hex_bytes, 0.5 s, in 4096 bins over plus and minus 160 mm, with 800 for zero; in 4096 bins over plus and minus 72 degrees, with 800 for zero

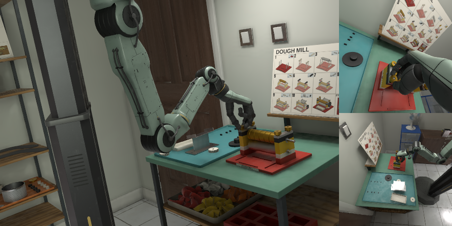R 236 393 1480, 1 100 1, 97 -1 23, 11, tips 10 42 146, 32 73 149, 8 71 148, -13 50 69. Base. Camera 1300, -3 20 98, 99 16 0

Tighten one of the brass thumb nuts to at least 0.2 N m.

80B800800805802961FF38277988337FF81D80480383D81F8008137EF800800800
